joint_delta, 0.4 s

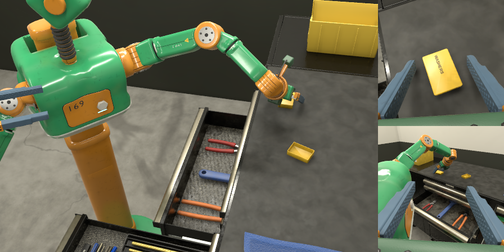R joints 42 41 38 130 -43 93 12, 214 -115 494, 13 99 -11, 98 -14 -11, 80. L joints -50 127 6 65 -88 77 117, 280 570 245, -34 62 -71, 88 48 0, 80. Torso joints 812. Camera 1064 -138 1114, -66 31 -69, 48 87 -7

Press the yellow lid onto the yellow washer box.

L494501503494503499497450
